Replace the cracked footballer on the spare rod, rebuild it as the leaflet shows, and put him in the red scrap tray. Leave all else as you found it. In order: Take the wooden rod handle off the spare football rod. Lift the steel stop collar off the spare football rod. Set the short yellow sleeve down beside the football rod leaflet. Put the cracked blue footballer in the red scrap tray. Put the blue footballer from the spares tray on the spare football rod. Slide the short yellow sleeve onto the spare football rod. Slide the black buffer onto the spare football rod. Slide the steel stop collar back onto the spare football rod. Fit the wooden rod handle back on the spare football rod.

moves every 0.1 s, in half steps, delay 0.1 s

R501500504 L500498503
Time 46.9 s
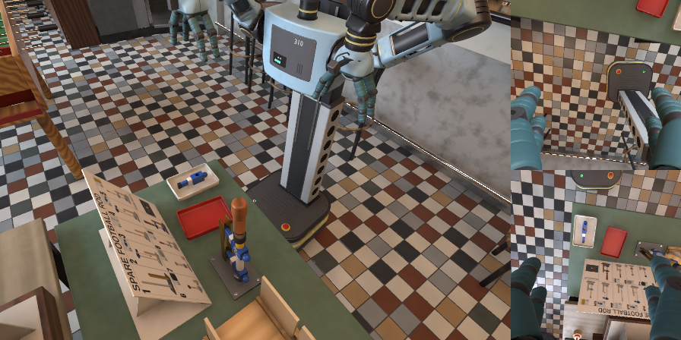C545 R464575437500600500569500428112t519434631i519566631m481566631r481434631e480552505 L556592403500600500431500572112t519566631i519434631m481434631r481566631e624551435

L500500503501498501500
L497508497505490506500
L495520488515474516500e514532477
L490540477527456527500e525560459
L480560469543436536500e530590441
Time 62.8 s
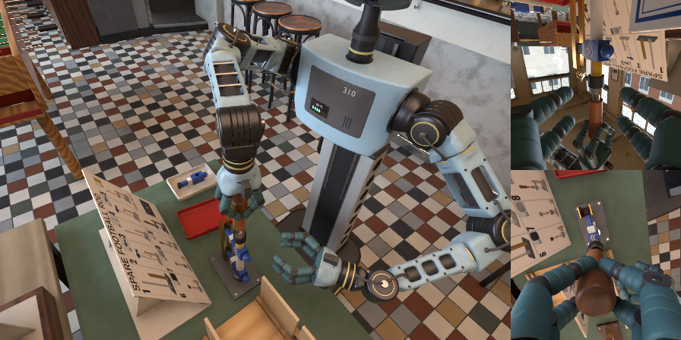C545 R496626349500600500594500534001t521493628i519510629m481508629r481491629e486571425 L522655339407500536464500407048t519532631i519468631m481468631r481532631e642635345

R500416503t498516492i500471483m500473483r500528483
R501410504
R501422504
R501446504t497518489i500468479m500470479r500531479
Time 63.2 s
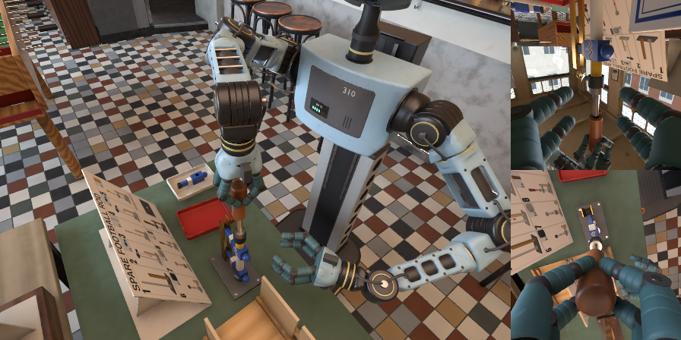C545 R496613349500600500594500534002t521493628i519511629m481508629r481491629e490567425 L522655339407500536464500407048t519532631i519468631m481468631r481532631e642635345

Rt497520488i500466476m500468476r500534476
Rt497522486i500464473m500465473r500536473
Rm500466474r500535474
Rt498521487i500464474
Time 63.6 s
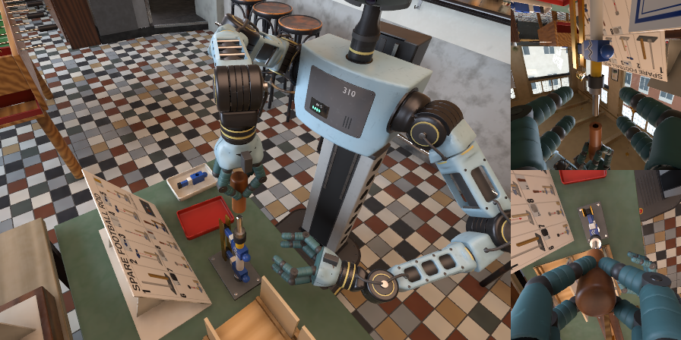C545 R496610349500600500594500534001t521493628i519510629m481508629r481491629e491566424 L522655339407500536464500407048t519532631i519468631m481468631r481532631e642635345

Ri500465475m500467475
R501500507t498519489i500467478m500469478r500532478 L498498504t500499500i500501500m500501500r500499500
R505508520t497514492i500473484m500475484r500526484 L482498510t500495499i500508499m500508499r500492499
R508518539501500501500t497511495i500478488m500479488r500522488 L462498518t500499500i500501500m500501500r500499500
R515540567t497509496i500481491m500483491r500519491 L435498529t500493499i500510498m500510498r500490498
R519562587504500502500t498508497i500483492m500485492r500517492 L413496538t500497500i500502500m500502500r500498500
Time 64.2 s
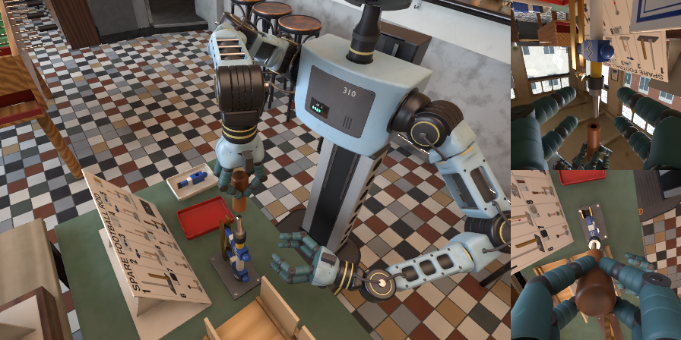C545 R497611351500600501594500534002t521492628i519511629m481508629r481490629e487565429 L519655340407500536464500407042t519530631i519472631m481472631r481528631e639637344

R522584599t498506497i500485493m500487493r500514493 L406496542t500493499i500511498m500511498r500489498
R522602596t498505498i500488495m500489495r500512495e443506559 L407496540t500500501i500500501m500500501r500500501
R519616587504500499500t498504499i500490496m500492496r500510496 L420496534i500498501m500498501r500502501
R517628576t498503499i500491497m500493497r500509497 L436498528t500496501i500503501m500503501r500497501
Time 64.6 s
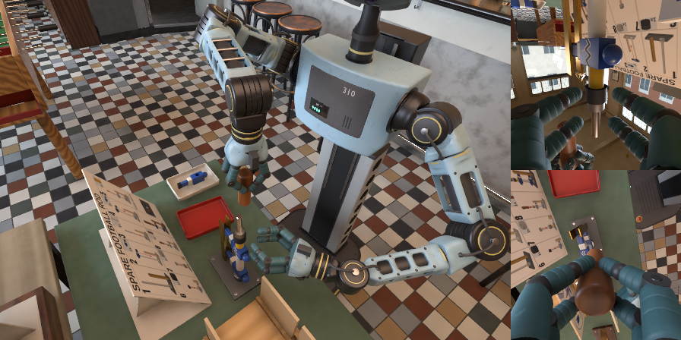C545 R500624365498600502594501534003t521492629i519511630m481509629r481490630e477565438 L504655346407500536464500407031t519525631i519478630m481478630r481522630e628642343

R513634566t498503499i500492497m500494497r500508497 L459498518t500489500
R510638556t498501499i500494497m500495498r500506497 L478498512t500494500
R506640551t498500500i500496498m500497499r500504498 Lt500494500i500505500m500505500r500495500
R504640550i500497499m500498499r500503499 Lt500498499i500501499m500502499r500498499
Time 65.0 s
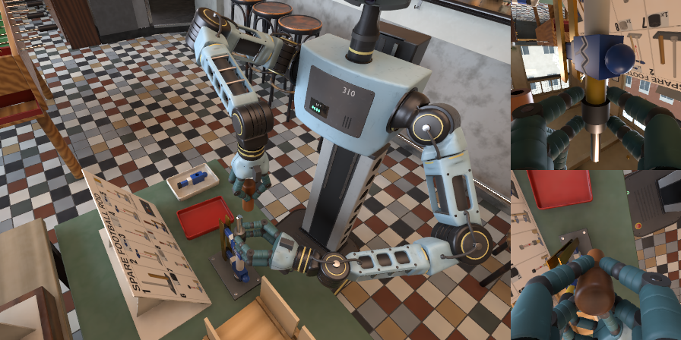C545 R501645375499600503594500534004t521491629i519511630m481509630r481489630e472571441 L498655348407500536464500407021t519518631i519481631m481480631r481520631e624644342

R504640550t498501499i500495498m500496498r500506498 Lt500489496i500514495m500515495r500485495
R503640551497500500500t498503499i500493497m500494497r500508497 Lt500478489i500530484m500532483r500468483
R500636551496500498500t498504499i500492497m500493497 Lt500471483i500540473m500542472r500458472
R497630551t498506498i500489496m500490496r500511496e486550499
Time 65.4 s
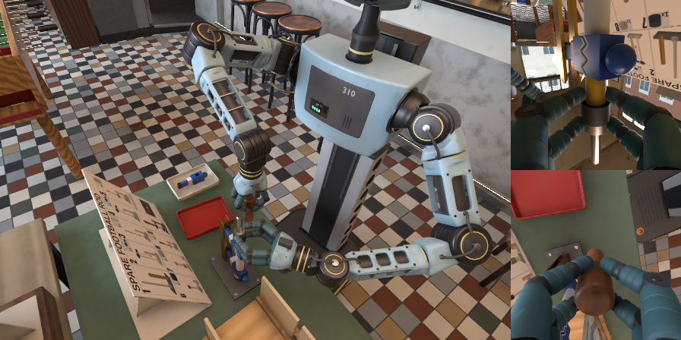C545 R502668382499600503594500534005t521490629i519512630m481509629r481489630e469580441 L498655348407500536464500407015t519515630i519484630m481482631r481517631e624644342

R496618547496500498500 Li500540473m500542471r500459472
R497604538496500498500t498505498i500490496m500492496r500510496 Lt500472484i500541471m500543469r500458470
R499586525t498503499i500493497m500494498r500507497 Li500541470m500543468
R499566517t498502499i500494498m500496498r500506498e496546496
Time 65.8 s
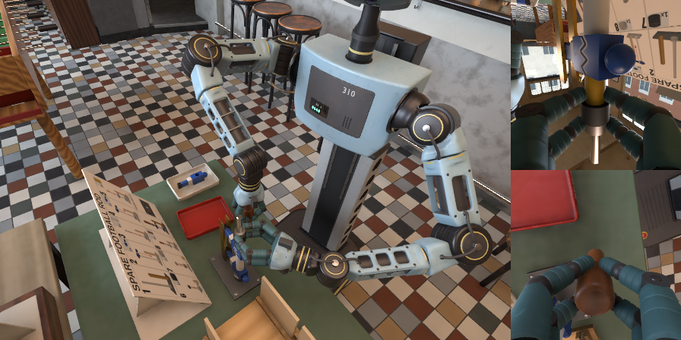C545 R501686388500600501594500534004t521491630i519511630m481509630r481489630e468587440 L498655348407500536464500407014t519514629i519484630m481483631r481517630e624643342

R501542510t498498500i500499499m500500499r500501499e497534497 Lr500457469
R500522506t498490501i500507501m500509501r500493501e497522500
Rt498485501i500513501m500515501r500487501
Rt499487501i500512501m500515502r500487501
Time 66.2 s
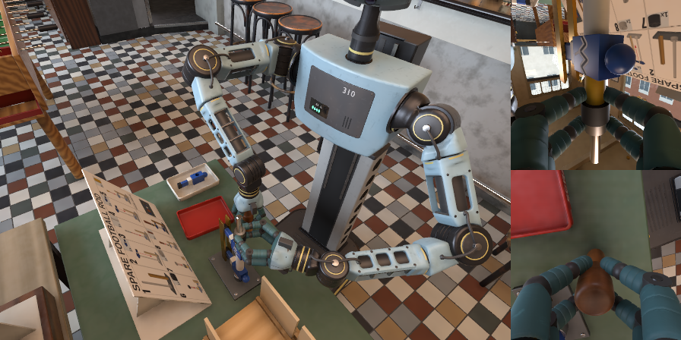C545 R501693389500600501594500534015t520484631i519515631m481513630r481486631e467591440 L498655348407500536464500407014t519514629i519484630m481483631r481517630e624643342

Rt499492500r500490500
Rt500497500i500504500m500504500r500495500
Ri500501500r500499500
Rt500501500
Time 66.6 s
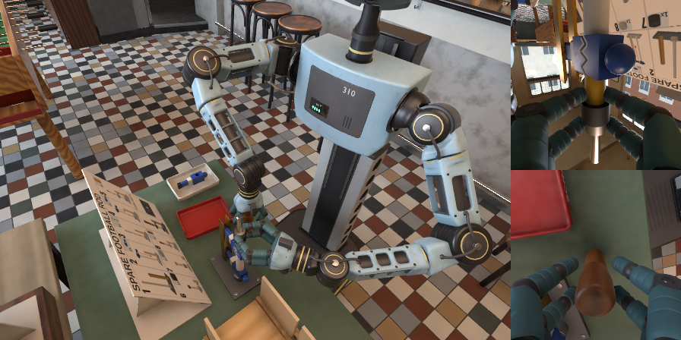C545 R501693389500600500594500534034t519475631i519525631m481525631r481475631e467591440 L498655348407500536464500407014t519514629i519484630m481483631r481517630e624643342

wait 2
R500480503t500496500i500504500m500504500r500496500 L501480504
R500458503 L501460504
R501428501 L501428504
R503404500497498500500 L501404504
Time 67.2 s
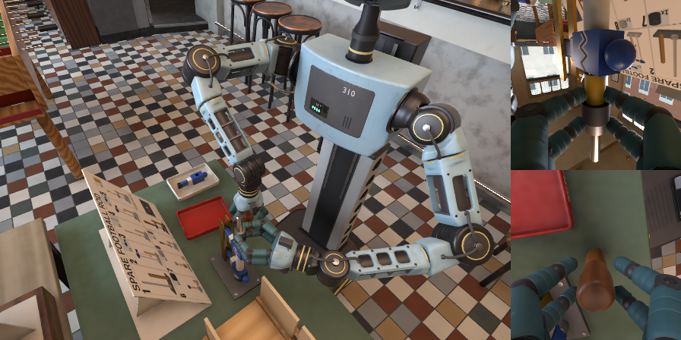C545 R501690389500600500594500534040t519472631i519528631m481528631r481472631e467589441 L498652348407501536464500407013t519514629i519484630m481483631r481517630e624641340

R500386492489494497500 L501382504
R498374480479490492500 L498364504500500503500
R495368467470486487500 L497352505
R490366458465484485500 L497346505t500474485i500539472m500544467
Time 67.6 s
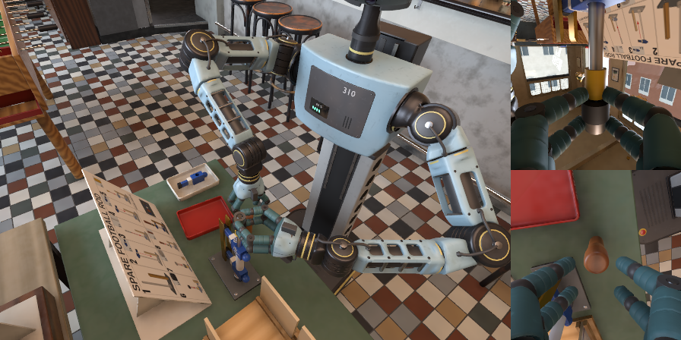C545 R501673387502600494593500537042t519471631i519529631m481529631r481471631e464580449 L498635348407501536464500407011t519513629i519486629m481483631r481517630e626630333

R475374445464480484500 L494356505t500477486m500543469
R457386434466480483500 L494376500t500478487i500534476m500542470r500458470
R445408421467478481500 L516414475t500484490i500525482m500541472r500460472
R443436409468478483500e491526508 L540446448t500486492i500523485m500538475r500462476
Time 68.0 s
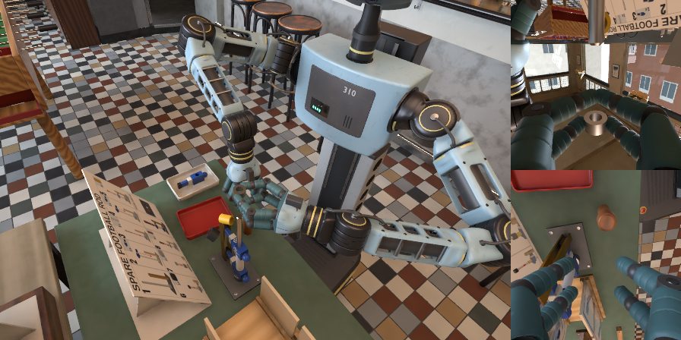C545 R498656379511597479589500545042t519471631i519529631m481529631r481471631e462578457 L498616348407501536464500407000t519505626i519496625m481483631r481517630e625620328

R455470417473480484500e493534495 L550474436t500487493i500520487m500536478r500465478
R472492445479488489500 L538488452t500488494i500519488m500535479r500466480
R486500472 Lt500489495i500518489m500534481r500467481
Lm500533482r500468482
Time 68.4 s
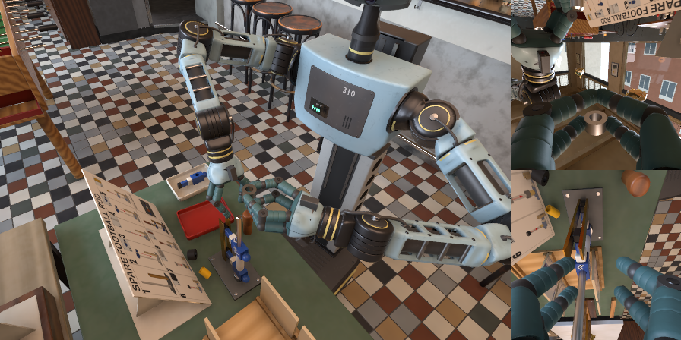C545 R491648366523591466584499555042t519471631i519529631m481529631r481471631e461582458 L504609339407500536464500407000t519506626i519496625m481483631r481517630e631617328

L501498501t500493497i500513493m500528486r500472486
Lt500499500i500504498m500520492r500481492
R501500501 Lt500505502i500495502m500510496r500491497
Lt500509503i500488504m500503499r500497499
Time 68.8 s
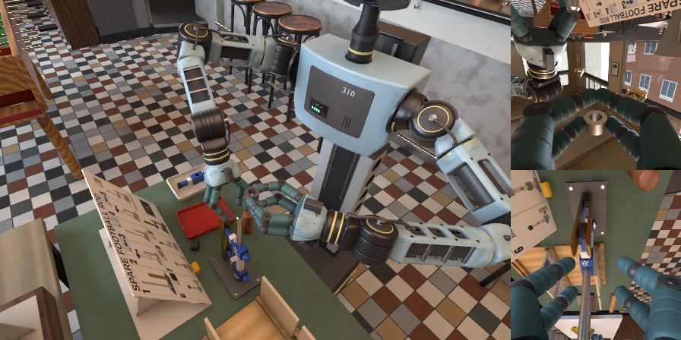C545 R490648365523591465584500555042t519471631i519529631m481529631r481471631e461583458 L504609339407500536464500407000t519507627i519495626m481482631r481518631e631617329

hold
R500498503 Lt500497499i500504498m500516494r500484494
L501498504t500485493i500522488m500530485r500470485
Lt500475485i500535475m500542471r500458472
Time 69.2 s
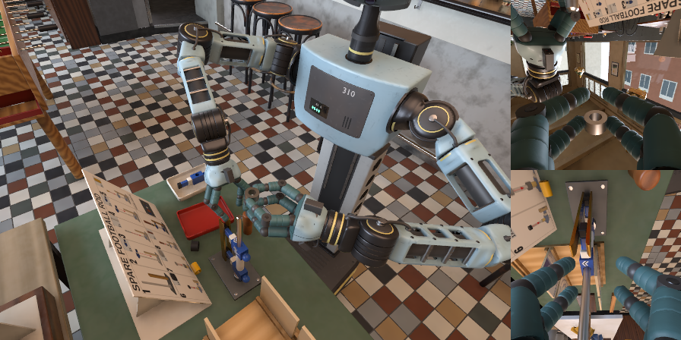C545 R490648365523591465584500555042t519471631i519529631m481529631r481471631e461583458 L504609339407500536464500407006t519511629i519489628m481482631r481518631e631617329

Li500528479m500542471r500458471
Lt500488493i500518488m500536479r500465479
R499502496497498497500 L503498500491500502500t500494497i500509495m500528486r500473486
R497508484492496494500 L504498496478500509500t500501500i500501499m500519492r500481492
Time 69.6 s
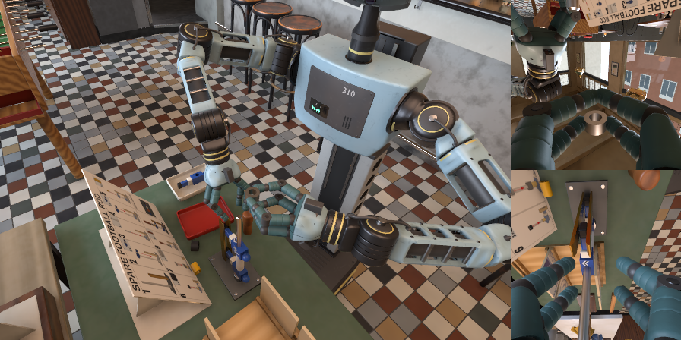C545 R490648365523591465584500555042t519471631i519529631m481529631r481471631e461583458 L504609339407500536464500407000t519506626i519496624m481483630r481517630e631617329

R498520467486494491500t500501500i500499500m500499500r500501500 L509498492458500516500t500507503i500491503m500510497r500491497
R500536455482492489500 L512498486438500524500t500510504i500486505m500503499r500497499
R507550451484494491500 L515498484423500528500m500504499
R514562455 L517498480415500534500t500494497i500508496m500520491r500480491
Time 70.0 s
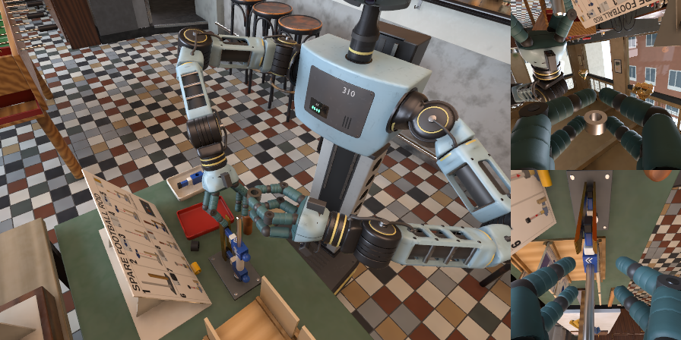C545 R490652360529587460582499558041t519472631i519528631m481528631r481472631e461589455 L506609337407500536465476410011t519514629i519487628m481481631r481518631e632618329

R521564460t500503499i500494499m500495499r500505499 L517498480410500535500t499479489i500529483m500536479r500464480
R523564466t500514497i500478494m500479494r500521494 L518498478410500535500t499473483i500537473m500544468r500456469
R523558471t500505499i500492498m500492498r500508498 L518498478410500535500t500482488i500526480m500543469
R521550478t500516495i500477491m500477492r500523491 L517498480410500535500t500488493i500518488m500538477r500463477
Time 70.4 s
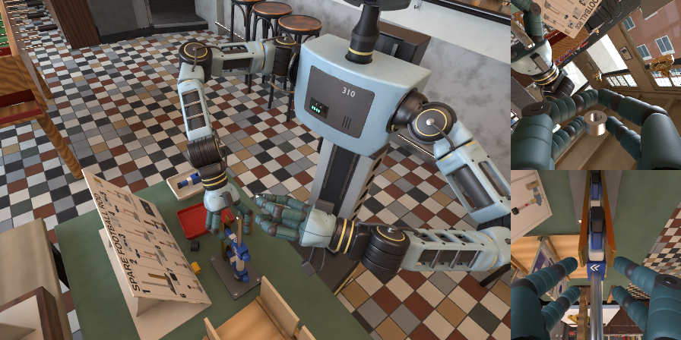C545 R493662353531585457581500559022t519479629i519517629m481518629r481482629e462595448 L508609333407500536473432432000t518506625i519497623m481482630r481516630e633622331

R514536485t500495502i500510503m500509503r500491503 L517498480409500536500t500494497i500510494m500531484r500471484
Ri500512503 L517498480409500536500t500500501i500502499m500522490r500479491
Rt500507499i500489497m500492498r500509498 L517500477409500536500t500506503i500493503m500513496r500488496
R504512496t500516495i500475491m500477491r500520493 L518500473409500536500t500511504i500484506m500504499r500498499
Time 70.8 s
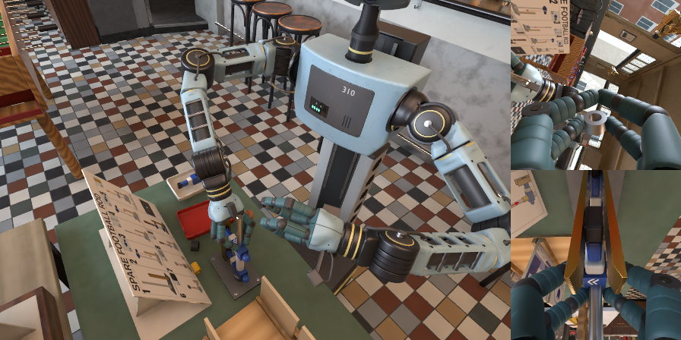C545 R495667351531585457581500558029t519477631i519523630m481520630r481481629e464597446 L511608330407500536489404473000t518508627i519496624m481482630r481517630e633626333

Rt500515494i500474490m500476490r500524490 L518498478409500536500i500486505r500497499
Rt500512495i500477490m500476489r500524489 L518496481409500536500t500494497i500507497m500522491r500480491
Rt500513494i500476489m500475488r500525488 L518498481410500535500t500478489i500529482m500537478r500463479
Rt500514495m500474488r500526488 L518498478410500535500t500473484i500537473m500544469r500456469
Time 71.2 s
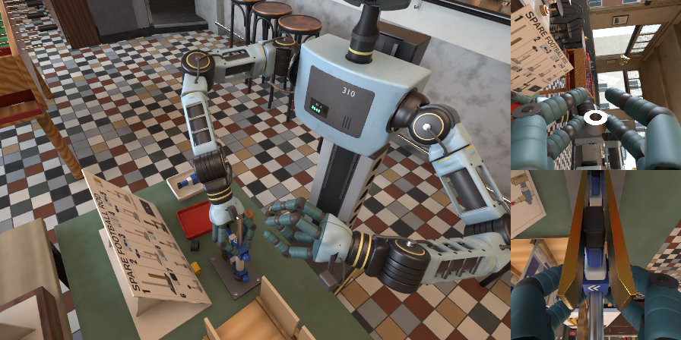C545 R495667350531585457581500558018t519483629i519517630m481517630r481483630e464597446 L513608326407500536508403522006t518512628i519489627m481482631r481518630e632631335

Rt500515494i500474488m500473487r500527487 L518500478410500535500t500482489i500526480r500457469
Ri500473487m500472486r500528486 L518498478409500536500t500489493i500518488m500538476r500463477
Rt500516493i500472486m500471485r500529485 L518498478409500536500t500495497i500510494m500531483r500471484
Rt500517493i500472485m500470485r500530484 L517498480409500536500t500501501i500501500m500522490r500479491
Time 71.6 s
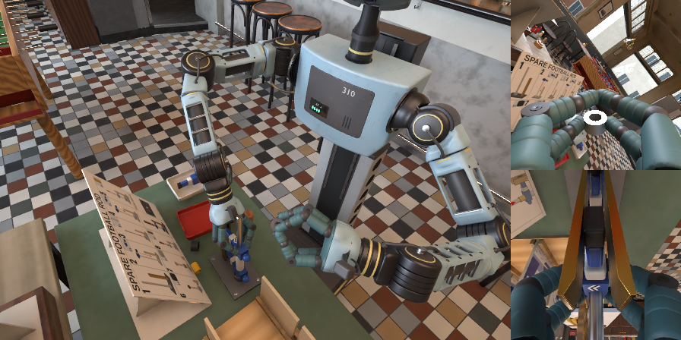C545 R495667350531585457581500558018t519483629i519517630m481517630r481483630e464597446 L516608323407500536525427564000t518506625i519496623m481482631r481517630e630636338

Rt500518492i500471484m500469483r500531483 L517498480410500535500t500506503i500492504m500513495r500488496
Ri500470483m500468483r500532482 L517498480410500535500t500511505i500484506m500504499r500498499
Rt500519491i500469482m500467481r500533481 L515498481418500531500r500497499
Rt500520491i500468482r500534480 L514498485431500527500t500494497i500507496m500521491r500479491
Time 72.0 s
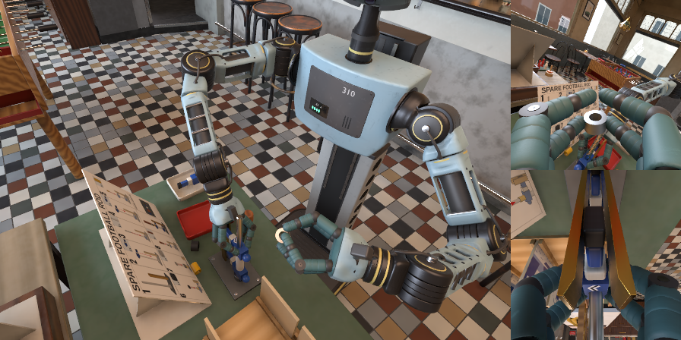C545 R495667350531585457581500558018t519483629i519516630m481517630r481483630e464597446 L519608319407500536534471589011t518515629i519487627m481481631r481519631e627640340

Rt500521490i500467480m500466479r500535479 L509498489451500520500t500478488i500529482m500537478r500463478
Ri500466480m500465479r500536478 Lt500473483i500538473m500544468r500456468
Rt500522490i500465479m500464478r500537477 L504498499486500505500t500483489i500526481m500543469r500457469
Rt500523489i500464478m500463477r500538476 Lt500489494i500517489m500538476r500463477
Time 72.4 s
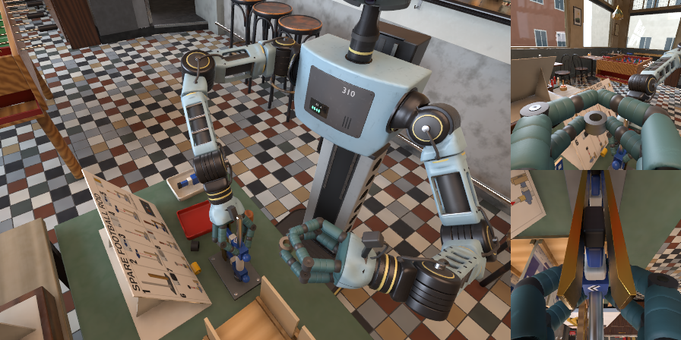C545 R495667350531585457581500558017t519483629i519516630m481517630r481483630e464597446 L520608317407500536536499593000t518506625i519497623m481483630r481517630e626641340

Ri500463477m500462476r500539475 Lt500495498i500509495m500530484r500470484
Rt500524488i500463476m500461475r500539474 Lt500501501i500501500m500522490r500479491
Rt500525487i500462474m500461473r500540472 L500498503t500507503i500492504m500513496r500488496
Ri500461474m500460473r500541472 Lt500512504i500484506m500503499r500497499
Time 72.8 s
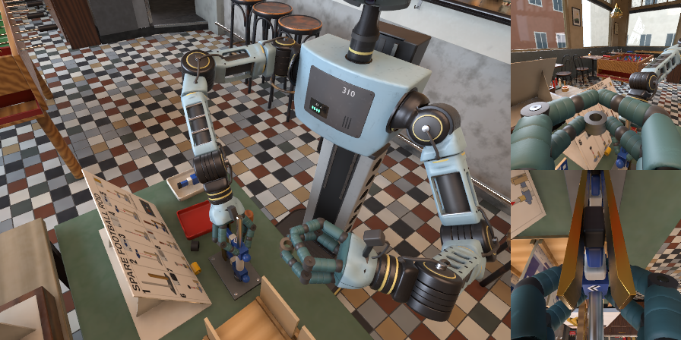C545 R495667350531585457581500558017t519483629i519516630m481516630r481483630e464597446 L520608317407500536536500593000t518508626i519496623m481482630r481517630e626641340

Rt500526486i500460472m500459471r500542470 Lt500506503i500491504m500509497r500491497
Lt500490495i500513492m500528486r500472486
Lt500475485i500533477m500542472r500458472
Lt500475485i500533476m500544469r500457469
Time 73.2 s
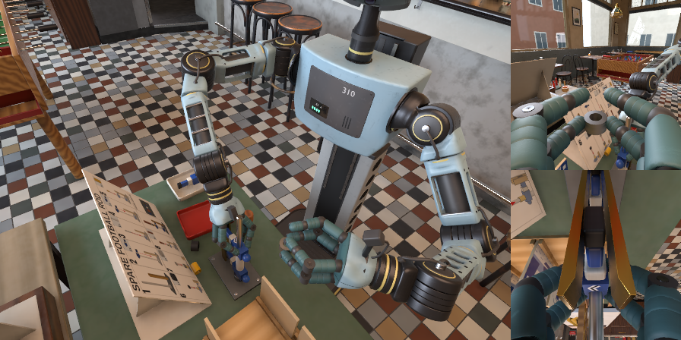C545 R495667350531585457581500558017t519483629i519516630m481516630r481483630e464597446 L520608317407500536536500593000t518509626i519493624m481482631r481517630e626641340

Lt500485491i500521485m500541471r500459471
Lt500491496i500513493m500535480r500466480
Lt500497499i500505498m500527487r500473487
Lt500503502i500497502m500518493r500482493
Lt500509504i500488505m500509497r500492497
Lt500511504i500484506m500503499r500497499
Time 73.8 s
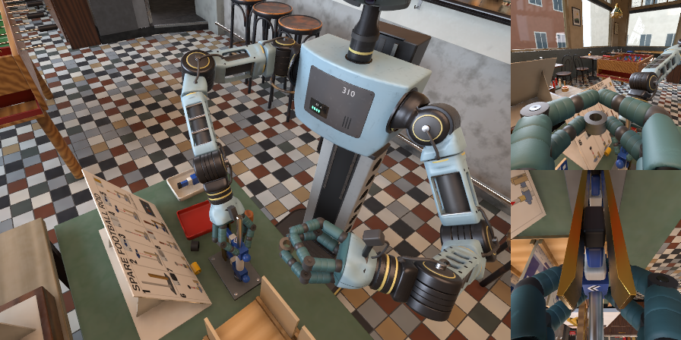C545 R495667350531585457581500558017t519483629i519516630m481516630r481483630e464597446 L520608317407500536536500593001t518510627i519494624m481482631r481518631e626641340

Lt500504502i500493504m500510497r500491497
Lt500487494i500516491m500528486r500472486
Lt500474485i500535476m500542472r500458472
Lt500476485i500534475m500543469r500456469
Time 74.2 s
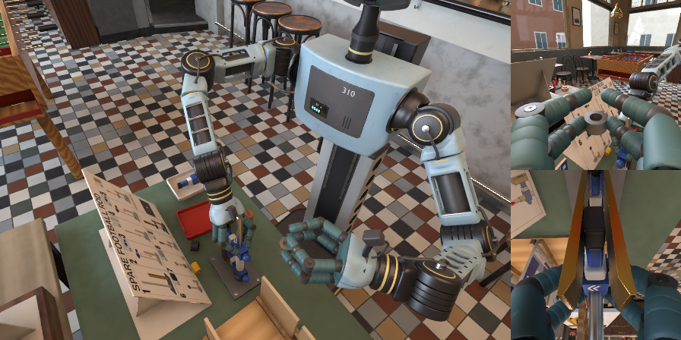C545 R495667350531585457581500558017t519483629i519516630m481516630r481483630e464597446 L520608317407500536536500593000t518506625i519496623m481483631r481517630e626641340

Lt500485491i500522485m500541472r500459472
Lt500491496i500514492m500535480r500466480
Lt500497499i500506498m500527487r500473487
Lt500503501i500497501m500518492r500482492
Lt500509504i500489505m500509497r500492497
Lt500511504i500484506m500503499r500497499
Lt500502501i500496502m500514495r500487495
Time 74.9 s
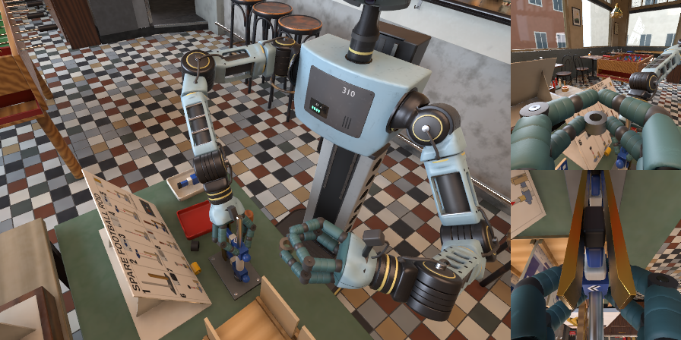C545 R495667350531585457581500558017t519483629i519516630m481516630r481483630e464597446 L520608317407500536536500593001t518510627i519494624m481482631r481518630e626641340

Lt501485493i500519489m500531484r500469484
Lt501473484i500537474m500544469r500456470
Li500531477r500457469
Lt500486492i500520486m500540473r500460474
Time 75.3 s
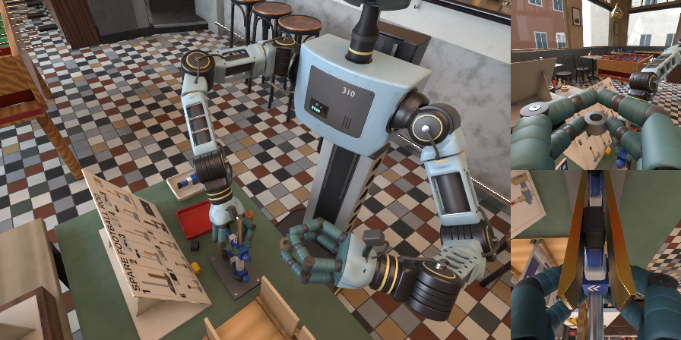C545 R495667350531585457581500558017t519483629i519516630m481516630r481483630e464597446 L520608317407500536536500593000t519507626i519497623m481483631r481517630e626641340

Lt500492496i500512493m500533481r500467482
Lt500498499i500504498m500525488r500475488
Lt500504502i500496502m500516493r500484494
Lt500510504i500487505m500507498r500494498
Lt500511504i500484506m500503499r500497499
Lt500501500i500497501m500514495r500487495
Lt500484492i500521489m500531484r500469484
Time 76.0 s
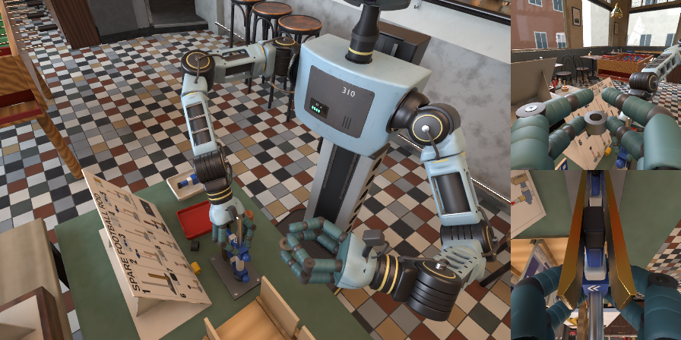C545 R495667350531585457581500558017t519483629i519516630m481516630r481483630e464597446 L520608317407500536536500593012t519515629i519487627m481482631r481519631e626641340

Lt499472484i500537474m500544469r500456470
Rt500525487m500459470r500542469 Li500531477r500457469
Lt500486492i500520486m500540473r500460474
Lt500492496i500512493m500533481r500467481
Lt500498499i500504498m500525487r500475488
R501494501 Lt500504502i500496502m500517493r500484494
R501476501 Lt500510504i500487505m500507498r500494498
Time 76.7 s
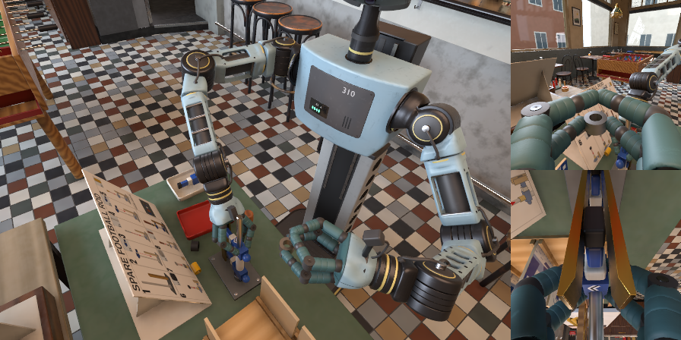C545 R495667350531585457581500558017t519483629i519516629m481516630r481483630e464597446 L520608317407500536536500593000t518508626i519496623m481482631r481517630e626641340

R501450501 Lt500510505i500485506m500504499r500497499
R501418501 Lt500499500i500499500m500515494r500485494
R501392501 Lt500483491i500522487m500533482r500467482
R501370501 Lt500472483i500537473m500544468r500456469
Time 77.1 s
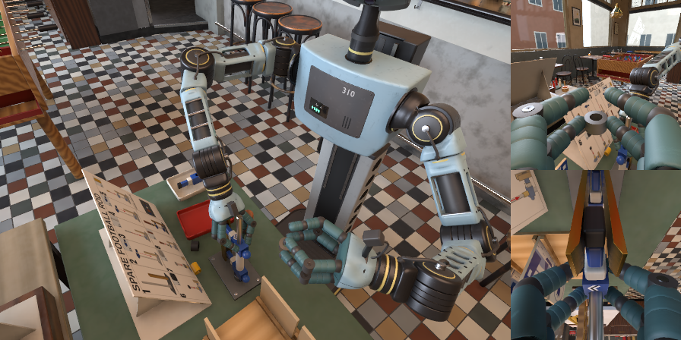C545 R495660350531585457581500558017t519483629i519516630m481516630r481483630e463592447 L520608317407500536536500593010t518514629i519487627m481482631r481518630e626641340

R501356501 Lt500479487i500530479m500543469
R501348501 Lt500487493i500520487m500539474r500461474
R501348501e511436506 Lt500492497i500511494m500532482r500468482
R501356501 Lt500498500i500503499m500524489r500476489
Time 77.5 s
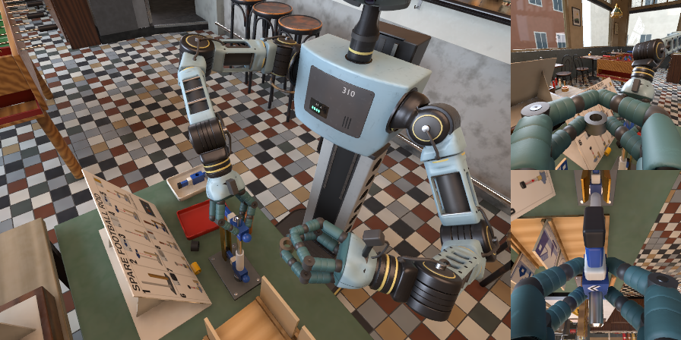C545 R495639350531585457581500558017t519483629i519516629m481516630r481483630e464583449 L520608317407500536536500593000t518507625i519497623m481483630r481517630e626641340

R500374506500496500500 Lt500504502i500495502m500515494r500485494
R495410515499490499500 Lt500510504i500486505m500506498r500495498
R486452532497478497500 Lt500510504i500485506m500503499r500497499
R474500558496460496500 Lt500499499i500500501m500515494r500485494
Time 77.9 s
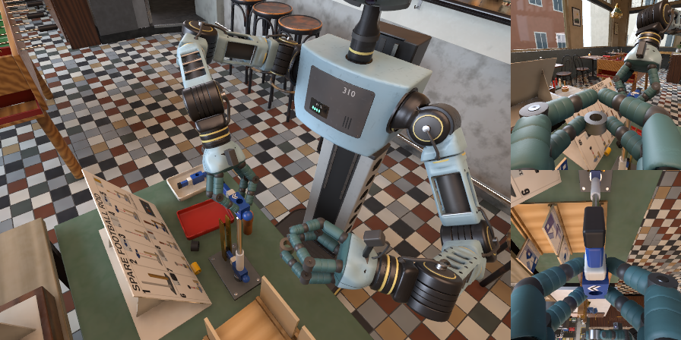C545 R495621351532585458580500560017t519483629i519516629m481516630r481483630e465577451 L520608317407500536536500593008t518513629i519489626m481482631r481519630e626641340

R463538579496444496500 Lt500483491i500523487m500532483r500467483
R454568592496432496500 Lt500472483i500538473m500544469r500456469
R448586598497428497500 Lt500479487i500530477
R447598596499428499500 Lt500487493i500520486m500540474r500461475
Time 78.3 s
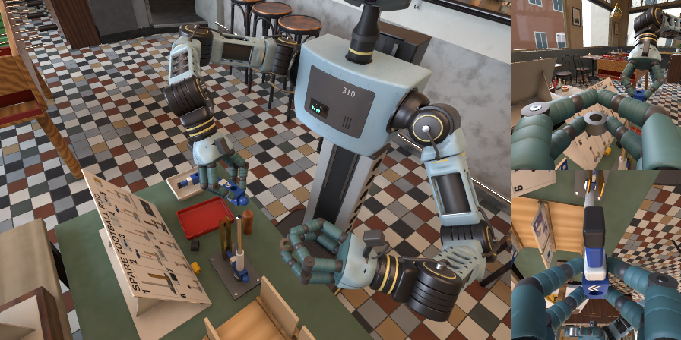C545 R489626362545583467559500580017t519483629i519516629m481516630r481483630e460586458 L520608317407500536536500593000t518506625i519497623m481483630r481517630e626641340

R445606592501430501500 Lt500492496i500512492m500532481r500468482
R446612589503434506500 Lt500498500i500504498m500524489r500476489
R444616585504436507500 Lt500504502i500495502m500515494r500485494
R447618582502436509500 Lt500510505i500486506m500506499r500495499
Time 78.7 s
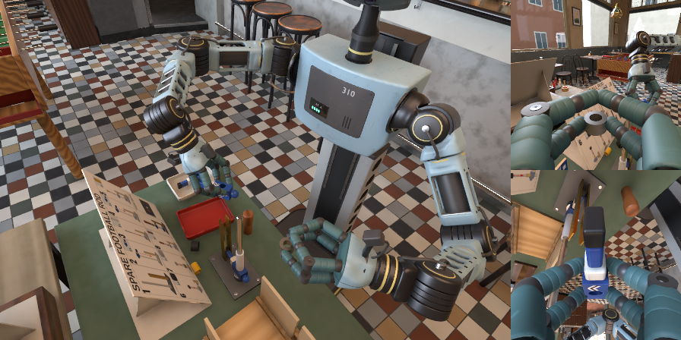C545 R481642376553584485526501596017t519483629i519516629m481516630r481483630e458595461 L520608317407500536536500593000t518507626i519496624m481483630r481517630e626641340

R450618582501434507500e501538499 Lt500511504i500485505m500503499r500497499
R453618582501432504500 Lt500499500i500501500m500516494r500485494
R459618583500432503500 Lt500483491i500524487m500533482r500467483
R463618582501432501500 Lt500472483i500538473m500544468r500456469
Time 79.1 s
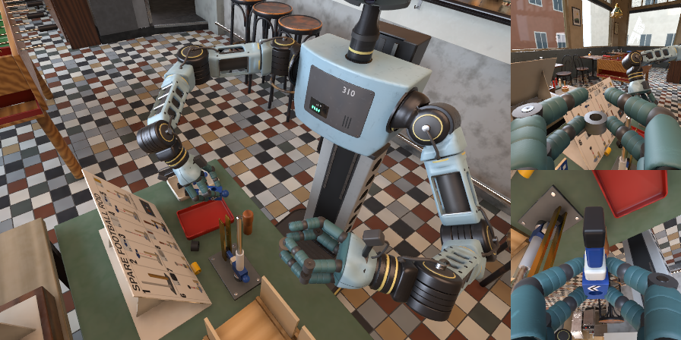C545 R473661389552585504492500600017t519483629i519516629m481516630r481483630e459601461 L520608317407500536536500593010t518514629i519487627m481482631r481518630e626640340

R466610576500436500500 Lt500479487i500530478m500543469
R474590564501446499500 Lt500486492i500520486m500540474r500461474
R482566549501458499500 Lt500492496i500512493m500533482r500468482
R490538531t500524488i500460471 Lt500498500i500504498m500525489r500476489
